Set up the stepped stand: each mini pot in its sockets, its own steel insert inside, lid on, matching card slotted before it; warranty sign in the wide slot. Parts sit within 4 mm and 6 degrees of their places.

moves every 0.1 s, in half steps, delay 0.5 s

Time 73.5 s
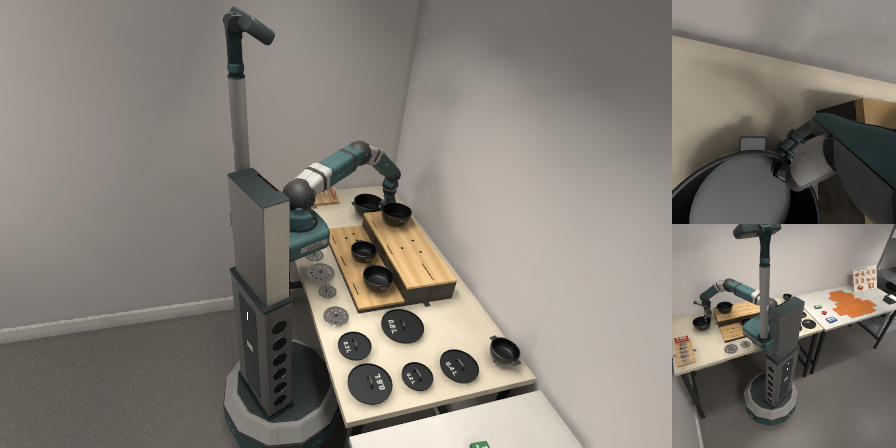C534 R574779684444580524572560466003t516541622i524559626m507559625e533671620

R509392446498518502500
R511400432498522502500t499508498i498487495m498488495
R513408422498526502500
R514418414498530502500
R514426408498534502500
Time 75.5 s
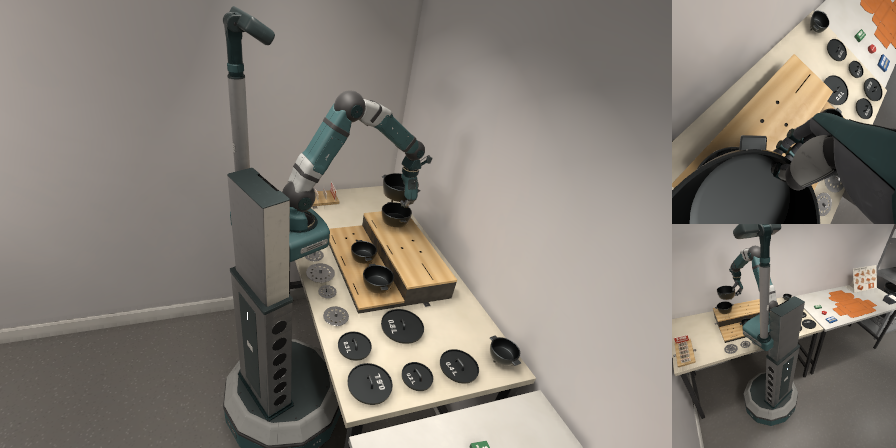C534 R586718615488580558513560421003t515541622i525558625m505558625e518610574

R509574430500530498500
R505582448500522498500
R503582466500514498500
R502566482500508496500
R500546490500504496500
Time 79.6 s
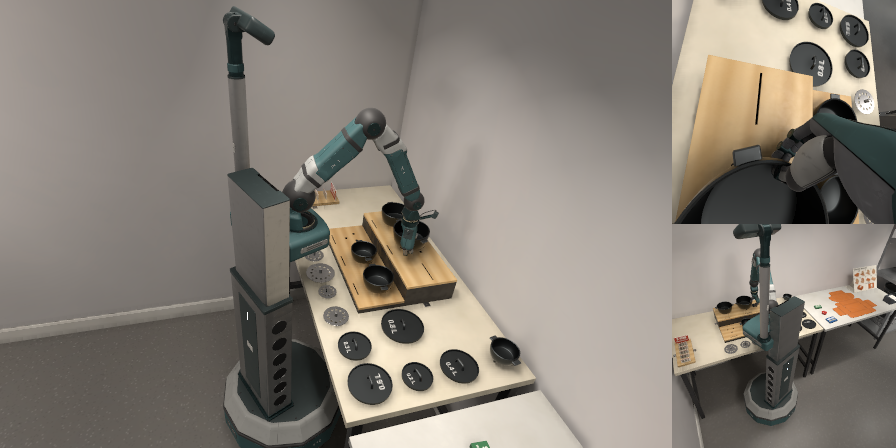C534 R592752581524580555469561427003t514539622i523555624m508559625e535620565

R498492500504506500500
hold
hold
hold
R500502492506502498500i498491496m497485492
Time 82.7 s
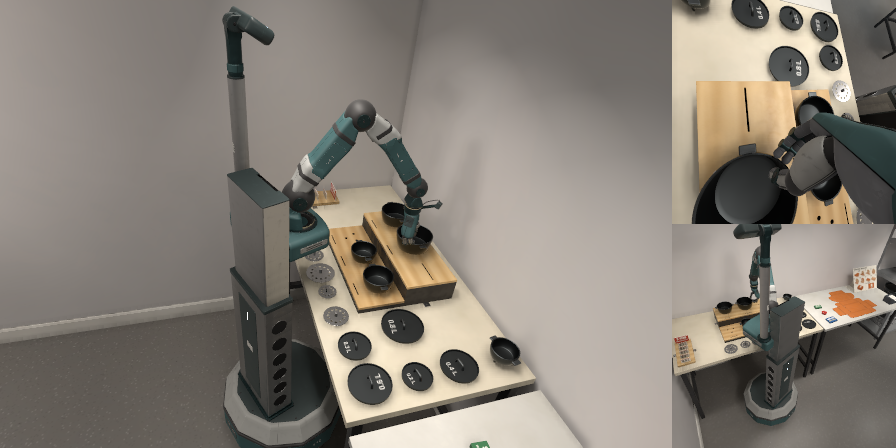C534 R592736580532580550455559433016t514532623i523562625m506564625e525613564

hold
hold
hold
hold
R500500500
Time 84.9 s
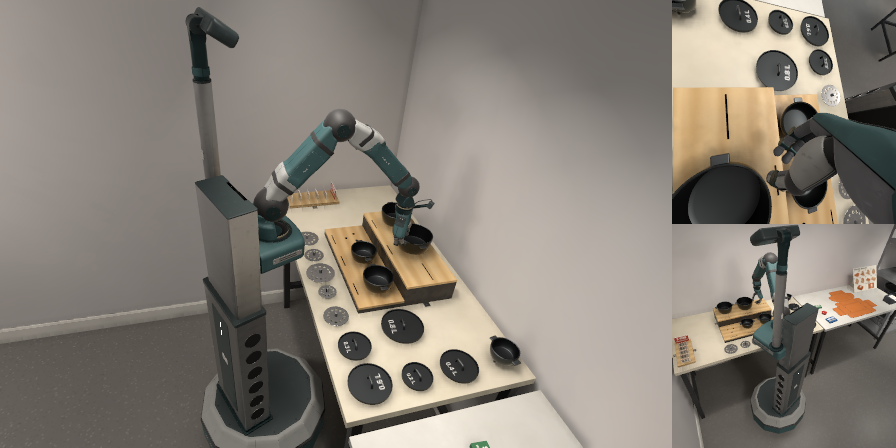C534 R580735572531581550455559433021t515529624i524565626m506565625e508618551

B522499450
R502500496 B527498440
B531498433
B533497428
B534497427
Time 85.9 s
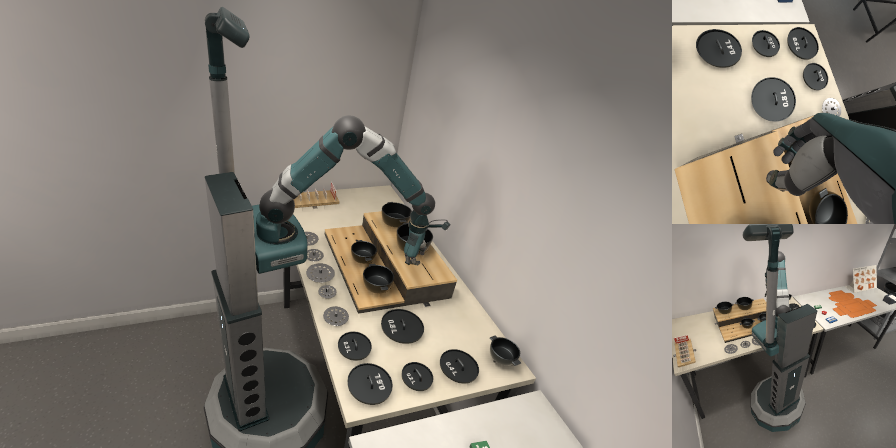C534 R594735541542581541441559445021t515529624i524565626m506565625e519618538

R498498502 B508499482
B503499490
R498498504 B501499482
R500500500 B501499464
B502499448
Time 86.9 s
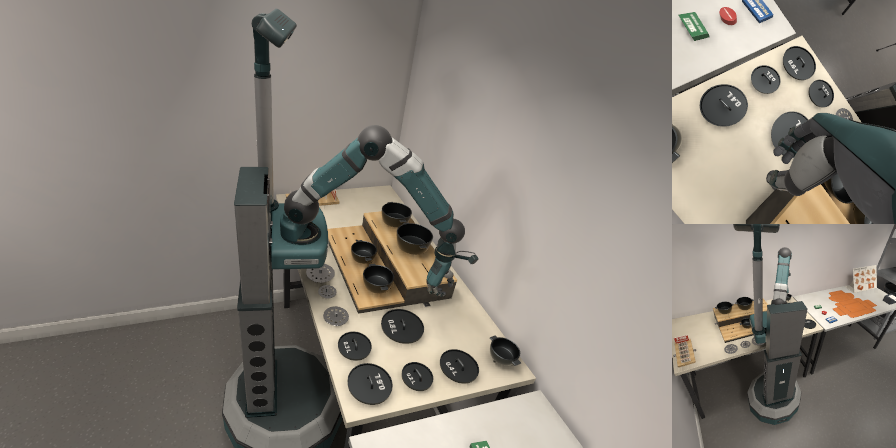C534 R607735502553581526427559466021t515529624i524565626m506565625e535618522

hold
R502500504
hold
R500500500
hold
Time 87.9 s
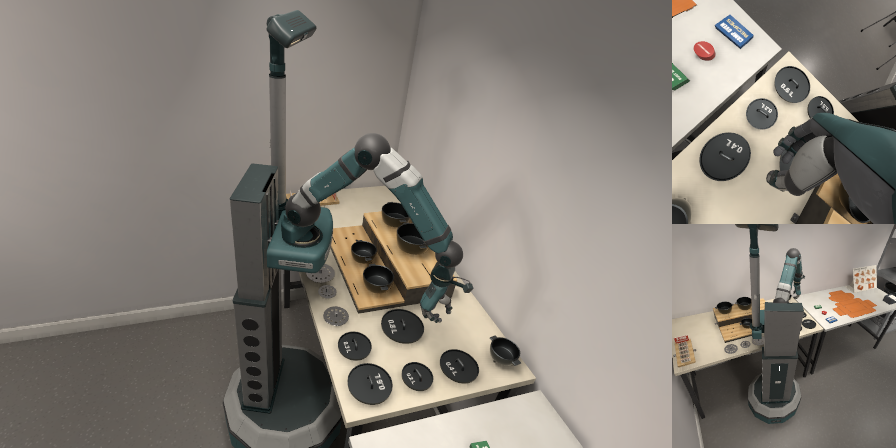C534 R598735475557581515421559482021t515529624i524565626m506565625e532618509

R588554498500502500500
R592554498
R592554498
R592556498500504498500
R592554500
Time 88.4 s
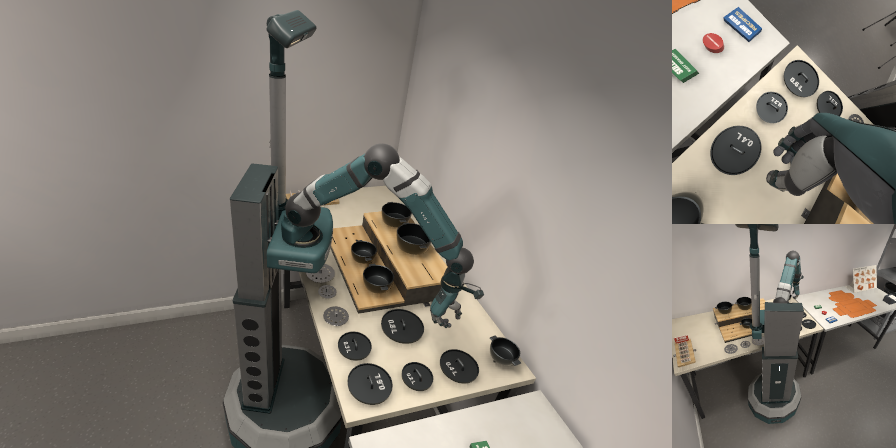C534 R609742475557581515421559482021t515529624i524565626m506565625e539624507

R588552498500504498500
R574544499
R556534499500504498500
R532518499
hold
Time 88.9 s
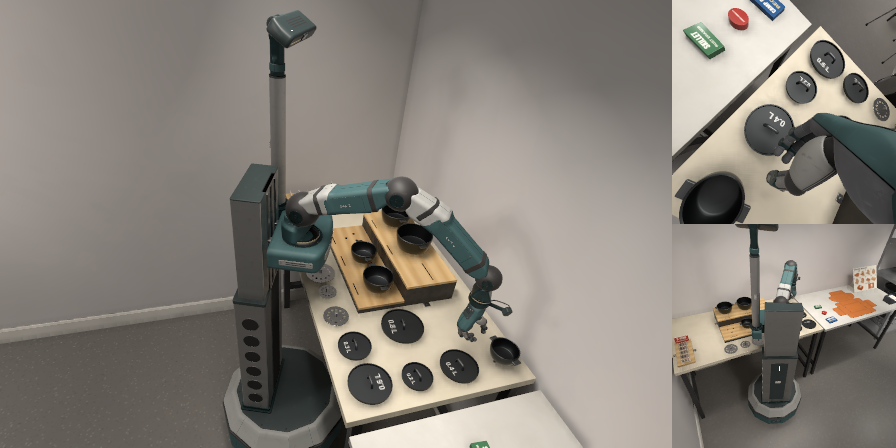C534 R634756475556581514420558483021t515529624i524565626m506565625e556647505

hold
hold
hold
R500520498500500500500
R500542498
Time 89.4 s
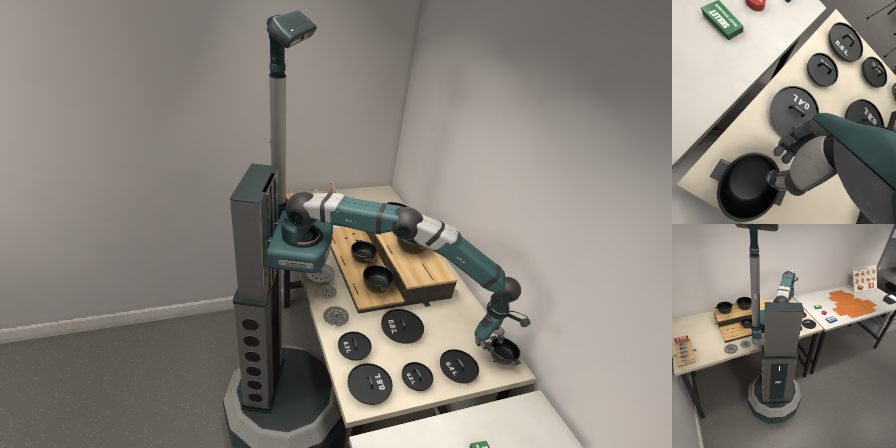C534 R649765474557582513420558485021t515529624i524565626m506565625e564672505

R504554498
R506552500
R506544502
R506534502
R504518500
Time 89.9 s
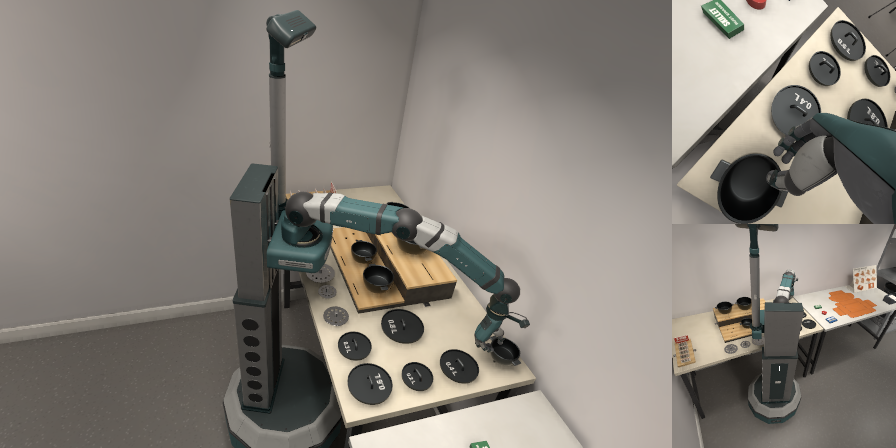C534 R648768474557581512420558485021t515529624i524565626m506565625e564673505

hold
hold
R500500500t500505500i500494500m501495500
hold
Rt500505500i500494500m500495500
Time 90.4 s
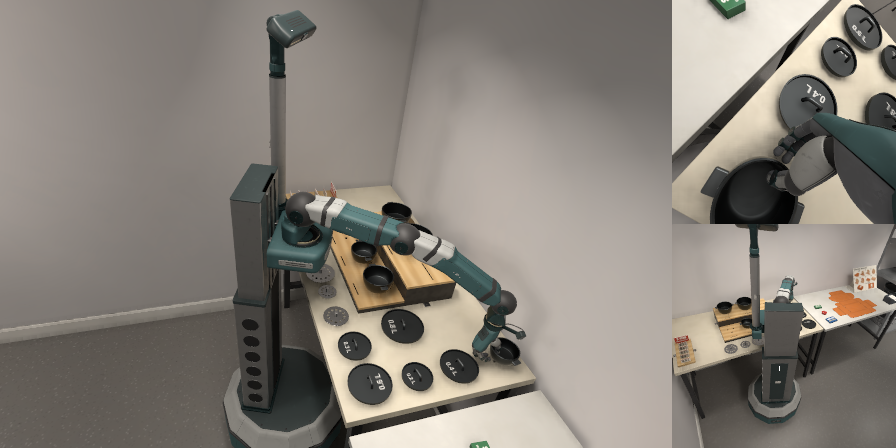C534 R650779474557581512420558485021t515529624i524565626m506565625e565687505

Rt500504500i500494500m500495500
Rt500504500i500494500m500495500
Rt500502500i500493500m500495500
Rt500499500m500494500
Rt500502500i499497499m500499500
Rt500507498i498496498m500499499
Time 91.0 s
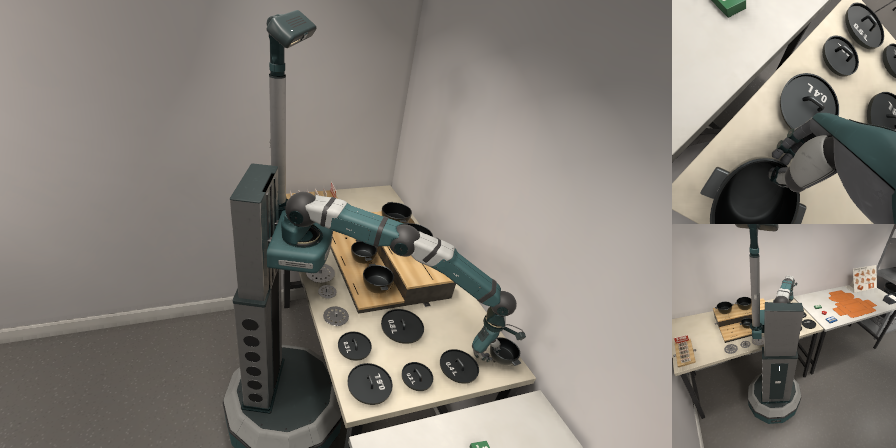C534 R650780474557581512420558485011t515534624i524559626m506560625e565688505

Rt501513496i498495497m499498497
Rt501515495i498493497m499495497
Rt501512496i498492497
Rt501509498i498491497
R500498500
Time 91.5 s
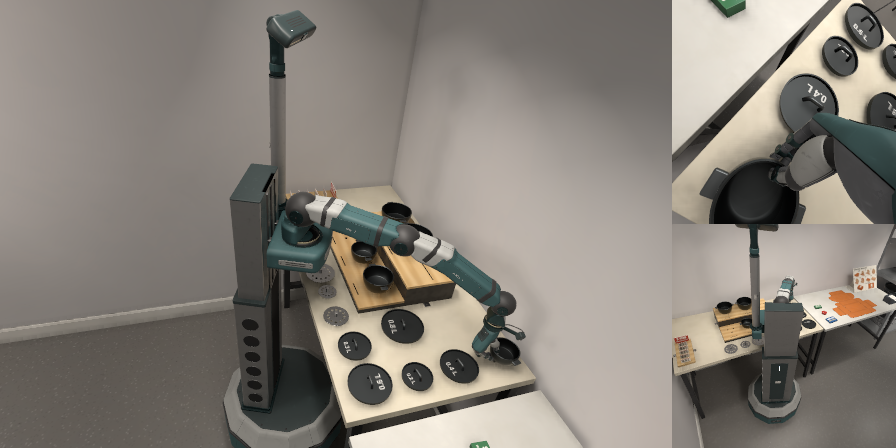C534 R650780474557581512420558485006t515533625i525554626m507554626e565688505

hold
hold
hold
hold
R502498500
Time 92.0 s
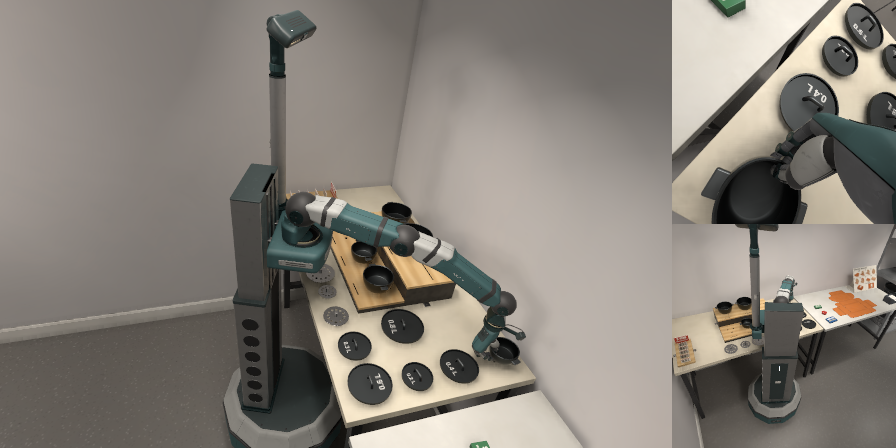C534 R650780474557581512420558485001t515538624i524554626m506555625e565688505

hold
R502498500
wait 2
R498486500
R494474504
R484468508500498498500
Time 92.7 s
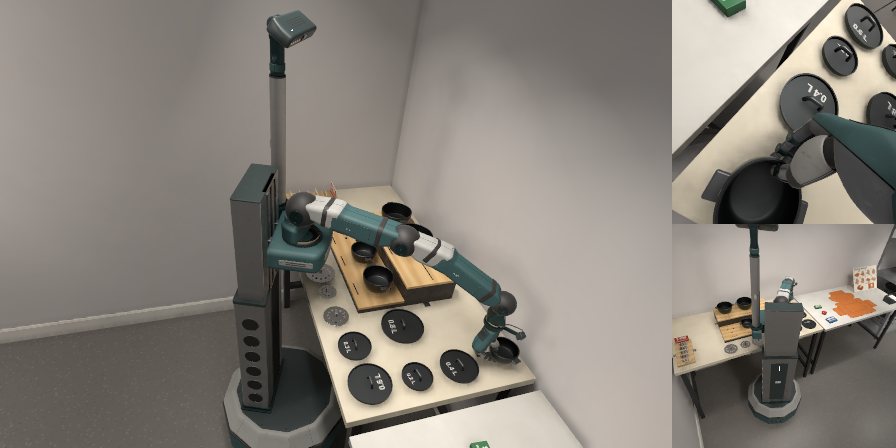C534 R650780474557581512420558485001t515539624i525554626m506555625e565689505

R472470513500496498500
R466480517500494498500
R462492519500494500500
R462508519500494500500
R468516517
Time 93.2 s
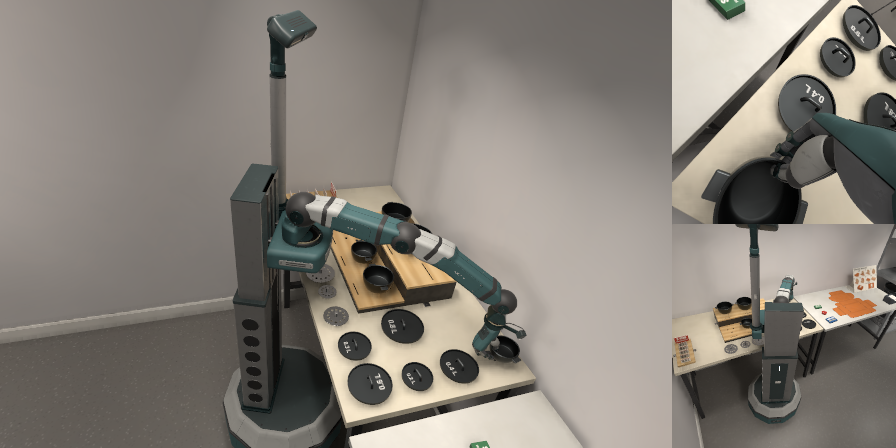C534 R650777475557581512420558485001t515539624i525554626m506555625e565684505

R478524510500498500500
R488524504500498500500
R494516502
hold
hold
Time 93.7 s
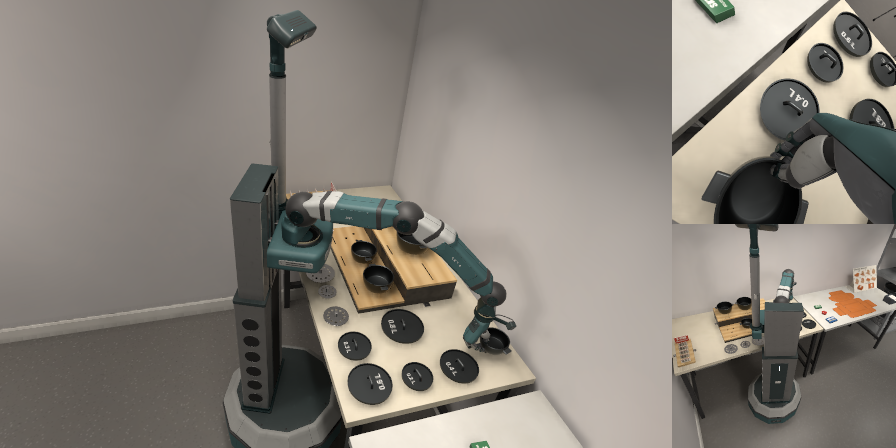C534 R641775479556581515421558481001t515539624i525554626m506555625e564667506

hold
Rt502508497m500494497
R500500500t502506498i498493498m500495498
Rt501502499i499498499m500498499
R500498500t500499500i500501500m500501500
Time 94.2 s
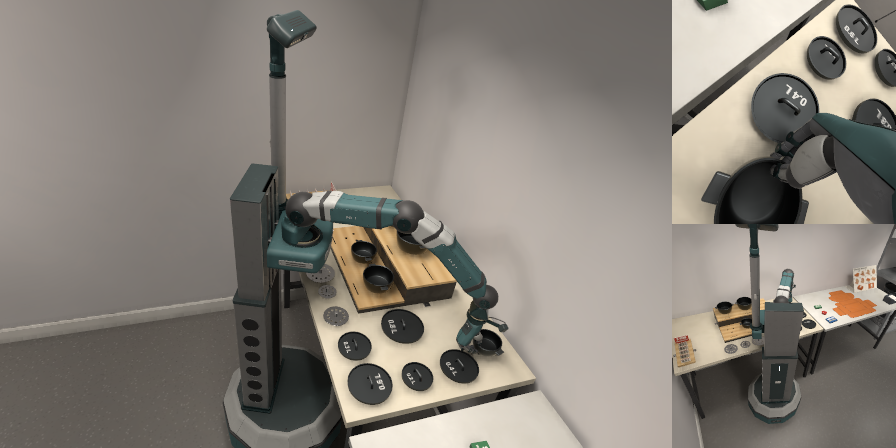C534 R638780481556581516421558480001t515539624i525554626m506555625e564667506

Rt500498500i500504500m500504500
Rt500496500i500505500m500506500
R498498498t500493500i500511500m500509500
R498494498t500492500i500508499m500506500
R494476498t500496500i499504499m500503500
R492454498i499502499m500502500
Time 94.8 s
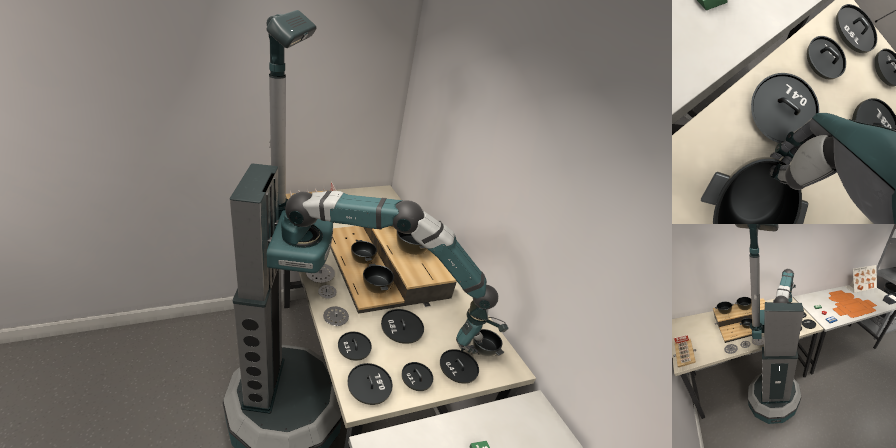C534 R638780481556581516421558480003t515536624i524554626m506555625e564667506

R494436496500496500500i500501500
R500432494500486500500
R508444488500470500500
R514462482502454500500
R520482476502438500500
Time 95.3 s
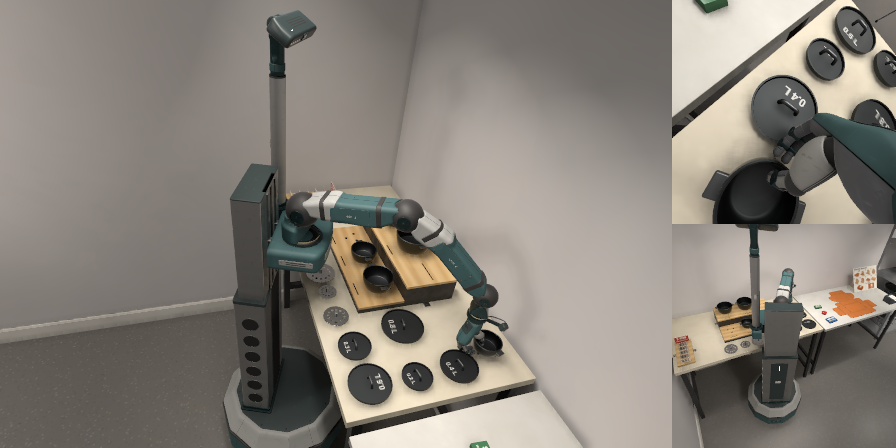C534 R638777481556581516421558480021t515528624i524564625m507564625e563665506

R523498472502428498500
R525510470500426498500
R526514474500428498500
R520516480500442498500
R514512486500458498500
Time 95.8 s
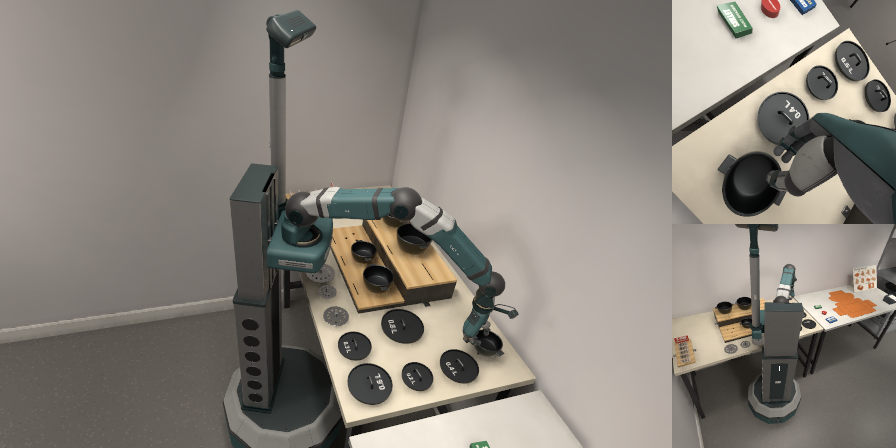C534 R638762479552581527427559465022t515528624i524565625m507565625e560656505

R506506492500478498500
R502502498
hold
hold
hold
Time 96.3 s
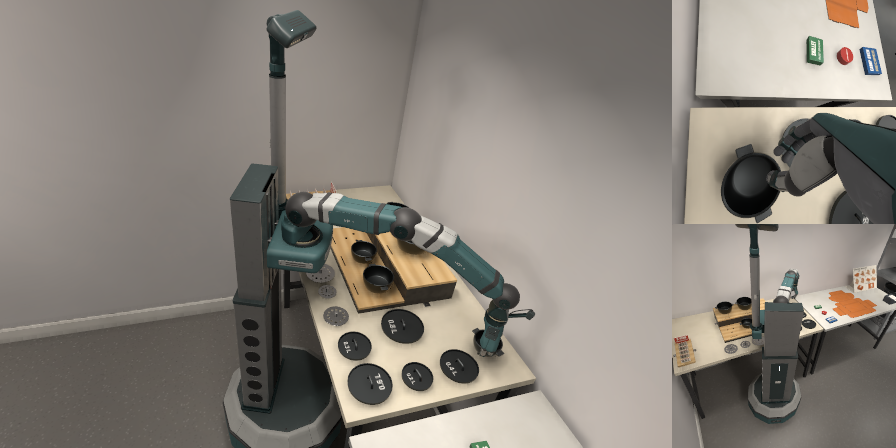C534 R643764473526580554462560430022t515528624i524565625m507566625e562672500

R506508500500492500500
R510516502500484500500
R510526502500482500500
R508532502500486500500
R504542506500492500500
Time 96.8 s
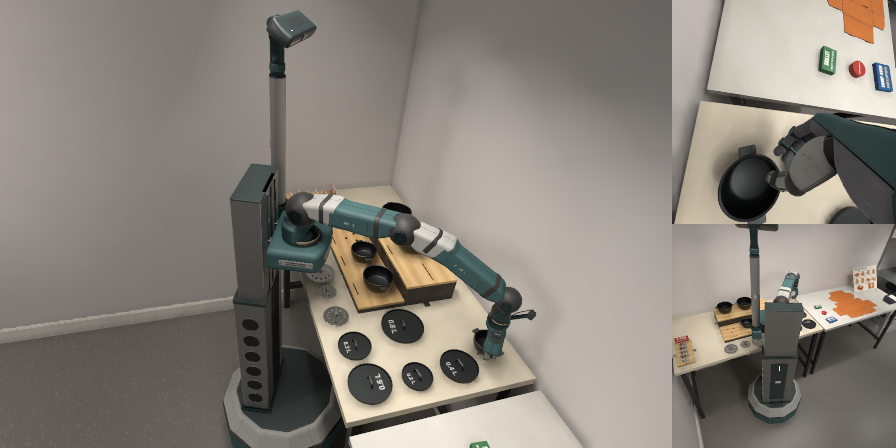C534 R644765472521580556470560426022t515528624i524565625m507566625e562675500

R504548508500496500500
R504542506
R502532504
R500518502
hold
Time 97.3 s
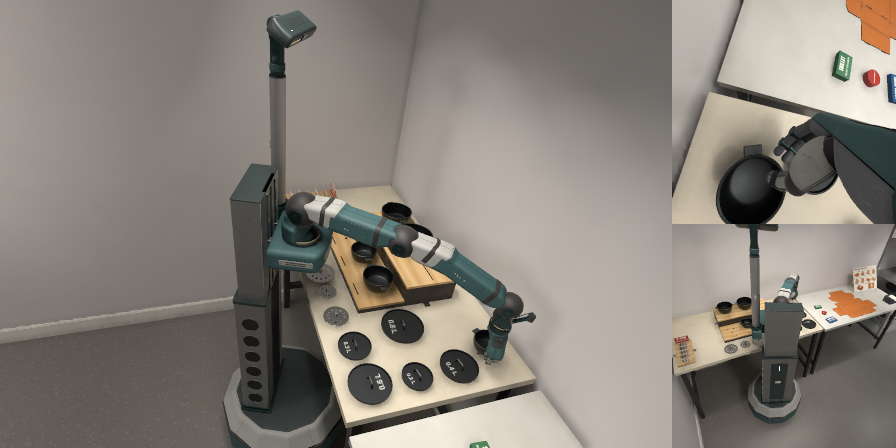C534 R646771472514580559479560423022t515528624i524565625m507566625e563685500

hold
Rt500505500i500495500m500495500
hold
Ri500495500m500495500
Rt500504500i500495500m500495500
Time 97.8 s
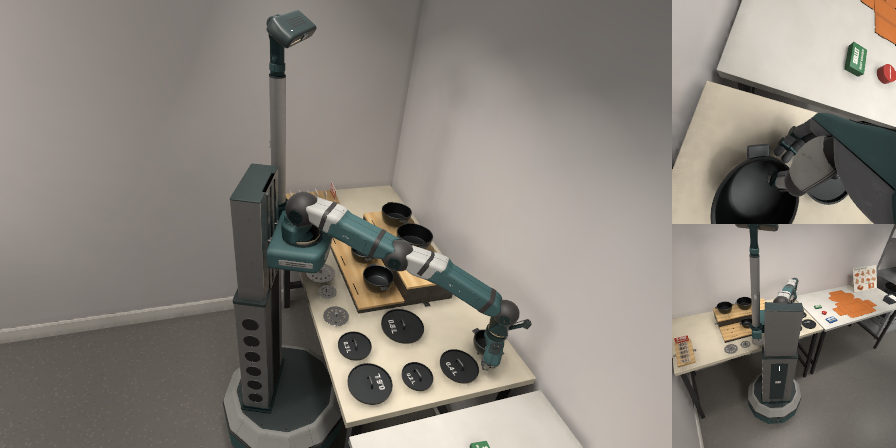C534 R646779474513580559480560423022t515528624i524565625m507566625e562700501

Rt500504500i500495500m500495500
Rt500504500i500495500m500495500
Rt500499500i500494500m500495500
Rt500501500i499499500m500499500
Rt501506498i499498498m500498498
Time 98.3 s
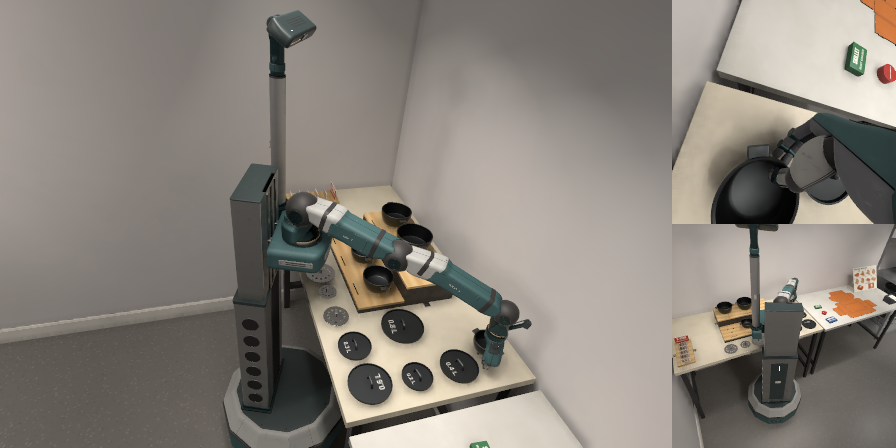C534 R646780474514580559480560423012t515533624i524560625m507560625e562700501

Rt501512497i498497498m499497498
Rt501513496i499495498m499495498
Rt501510497i499494498m499495498
Ri499492498m500494497
hold
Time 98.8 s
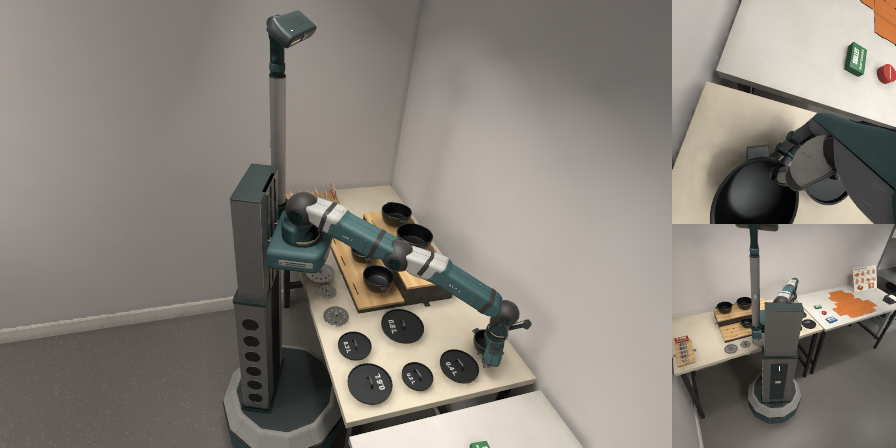C534 R646780474514580559480560423006t515534625i524555626m507556626e562700501

Rt500507498i498493497m500494497
R500496500e500486502
R498488504e508454500
R496476514
R487466534500504500500
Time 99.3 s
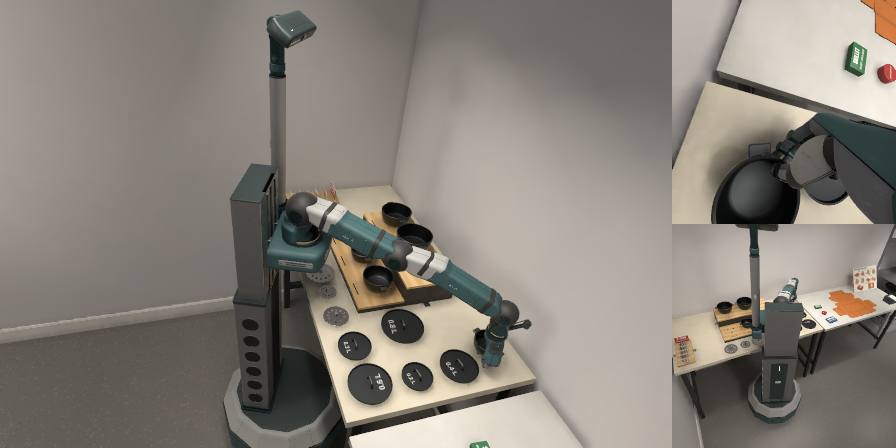C534 R646780474514580559480560423001t515540623i525556626m506556625e562700501

R475460554500508500500
R465454575500510500500
R460452587500510500500
R458452591500510502500
R458452591500508502500
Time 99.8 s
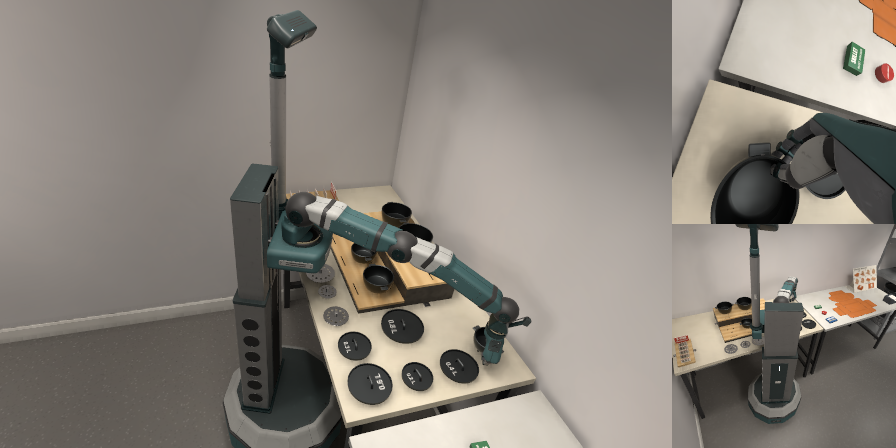C534 R646777476514580559479560423002t515539624i524556625m507556625e563691501

R460452591500508502500
R460450593500508504500
R460452593500506504500
R460454593500506502500
R460454593500506502500
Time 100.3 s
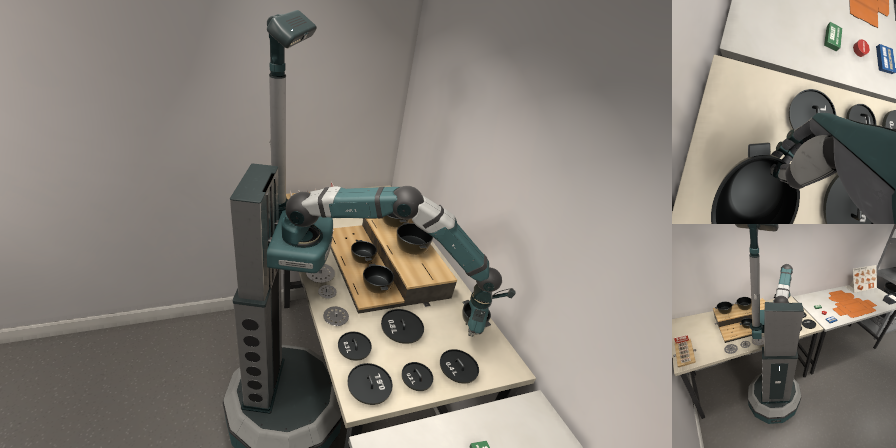C534 R637766497520580557473560425002t515539624i524556625m507556625e562657510

R462454591500504502500
R464458585500504502500
R465464577
R473474561500502502500
R483486542
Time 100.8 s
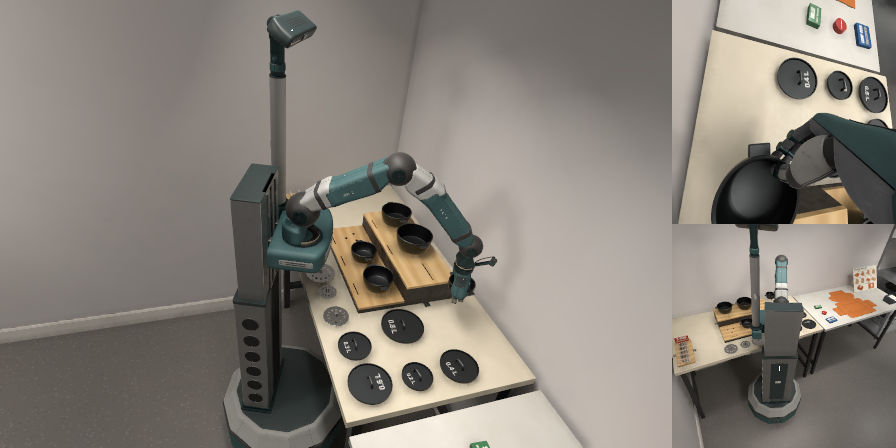C534 R626754522523580555467560427002t515539624i524556625m507556625e555637524

R492494520
hold
hold
hold
hold
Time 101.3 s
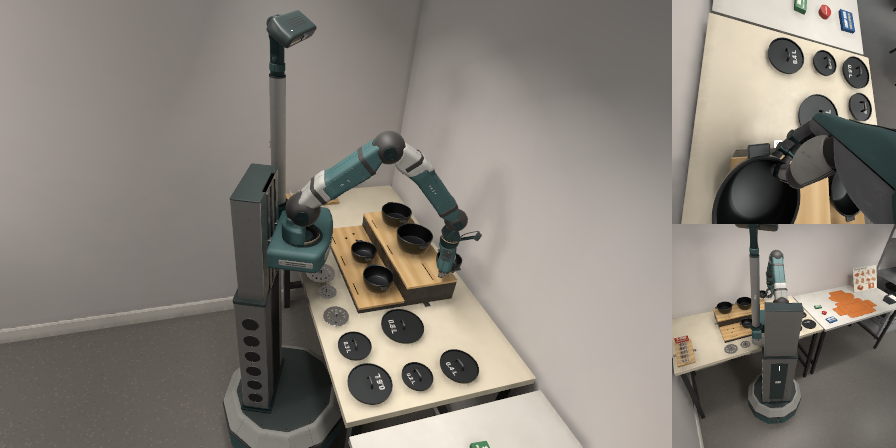C534 R618745543524581554464559428002t515539624i524556625m507556625e547626535

hold
R498498498
hold
hold
hold
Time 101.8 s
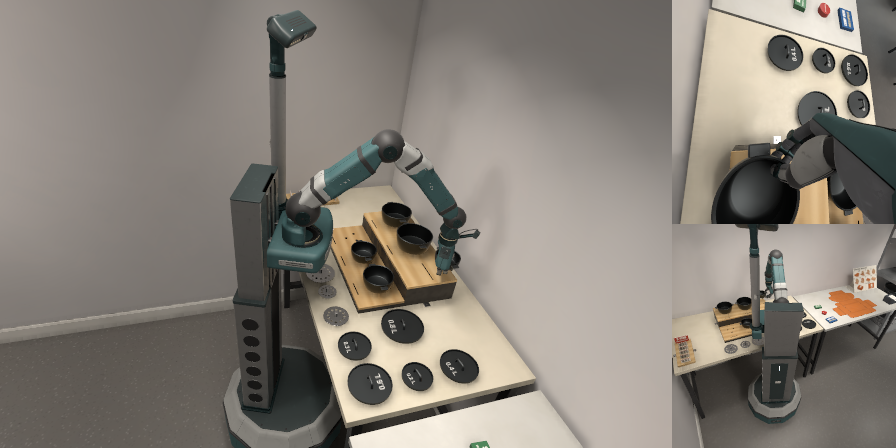C534 R617745544523581554464559428002t515539624i524556625m507556625e547625537

B497500500
B487500500
B474500500
B461500500
Rt499507498m499493497 B450500499
B443500499
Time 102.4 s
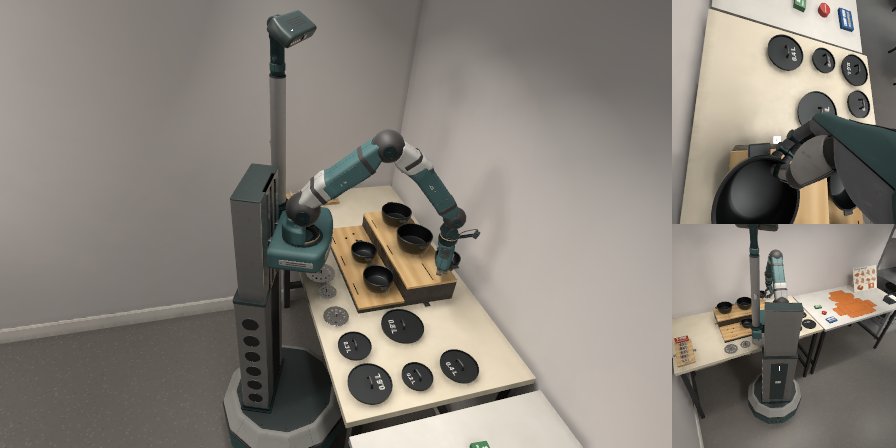C534 R617745544523581554464559428002t515539624i524556625m507556625e547625537

B439500499
B438500500
B440500500
B447500500
B456500500
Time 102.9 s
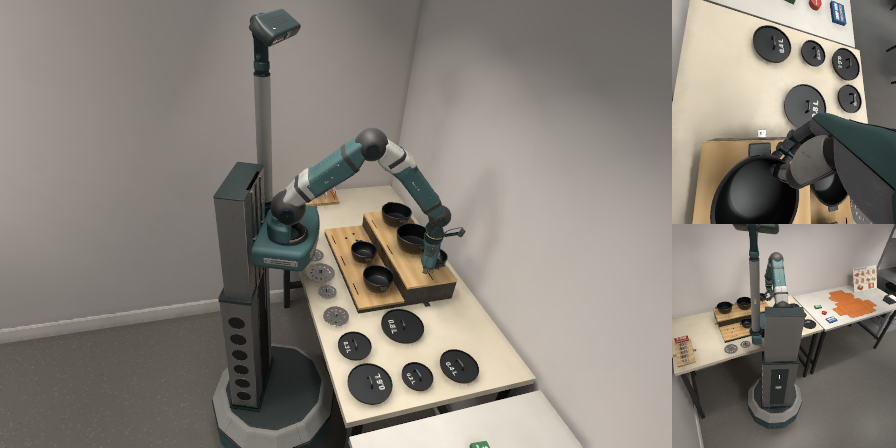C534 R602745546523581554464559428002t515539624i524556625m506556625e531625538

B467500500
B480500500
hold
hold
hold
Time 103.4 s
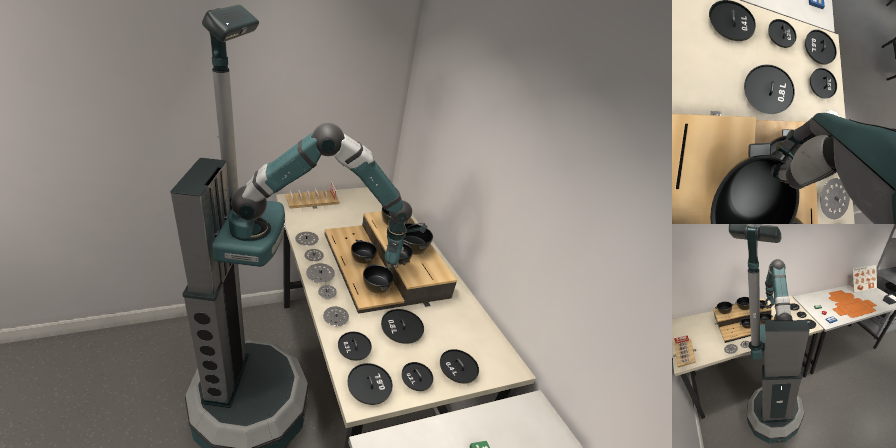C534 R570745549524581554464559428002t514539624i524555625m506555625e500625542

hold
hold
hold
hold
R492498514
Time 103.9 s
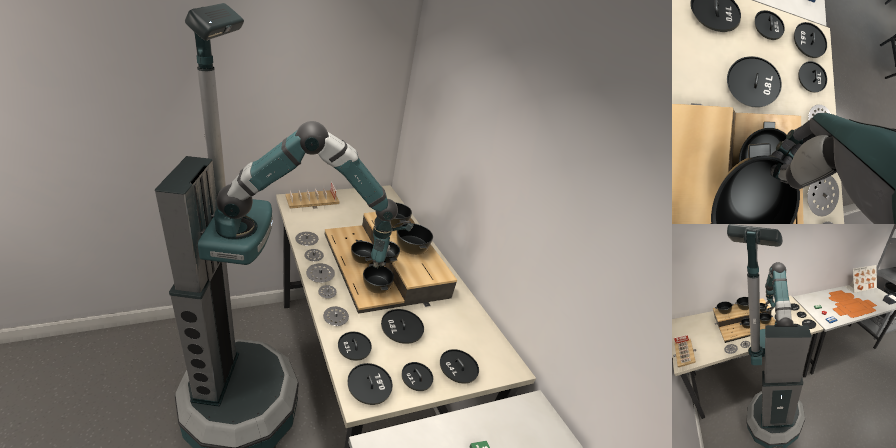C534 R561745550524581554464559428002t514539624i524555625m506555625e490625543

R485498532
R477500554500502500500
R471502573
R464506585500502500500
R462508591500502500500
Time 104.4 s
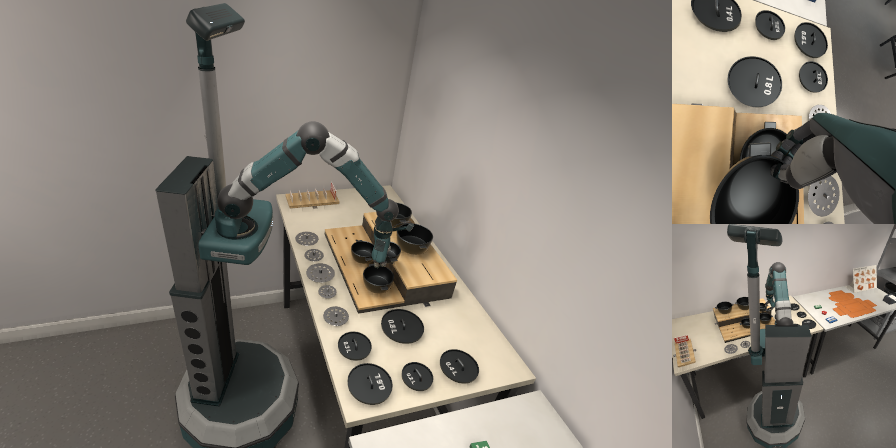C534 R561745550523581554464559428002t514538624i524555625m506555625e490625543

R460508595500502498500
R460508595500502498500
R462510595
R462514593500502500500
R462518593
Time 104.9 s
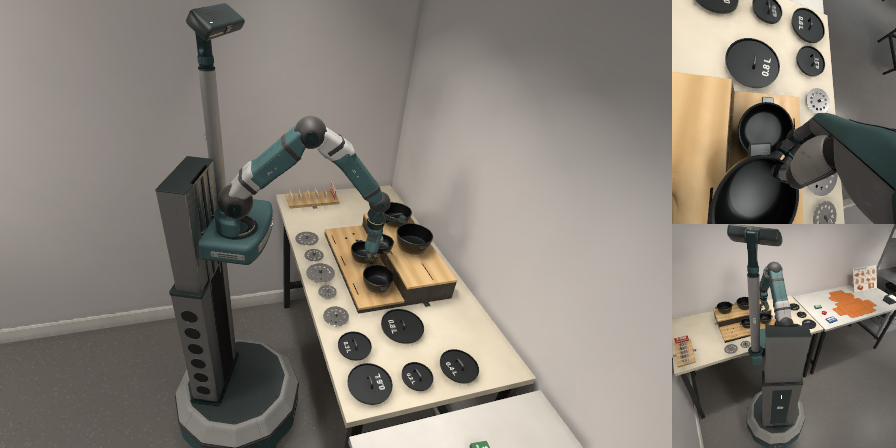C534 R554746566524581553462558428002t514538624i524555625m506555625e488624551

R462520593
R462526591
R464532587500502498500
R469542573
R477546556
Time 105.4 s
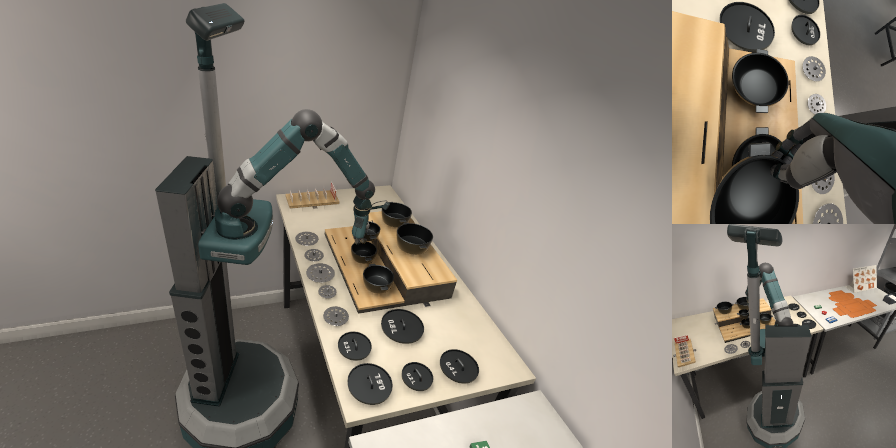C534 R544750592525581552461558428002t514538624i524555625m506555625e485624565

R485544534
R494536516
R498520502
hold
hold
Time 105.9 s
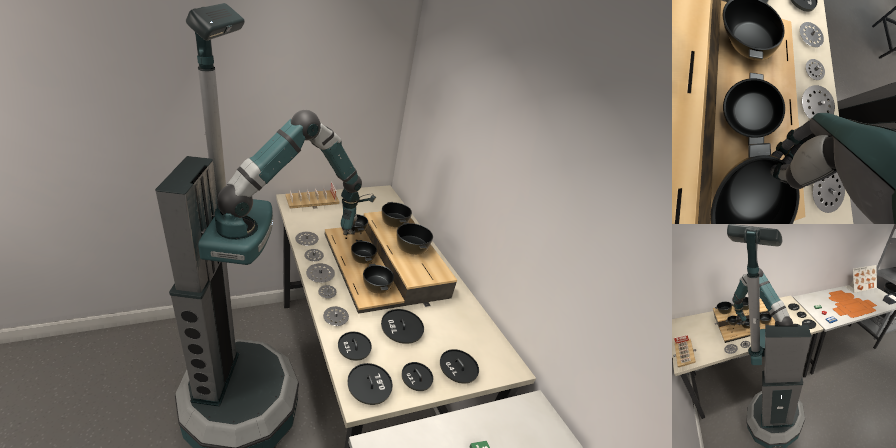C534 R534759616526582551460557429002t514538624i524555625m506555625e483631579

hold
R500506498500500502500
R500516498498498504500
R500520498
R500516498
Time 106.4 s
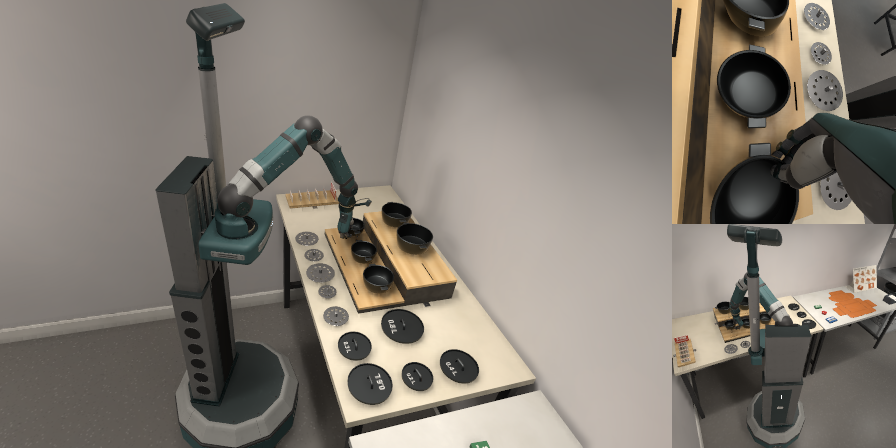C534 R532767621526582551460557428002t514538624i524555625m506555625e485637584

R498514498
R500512498
R500512498
R500510498
R498504498
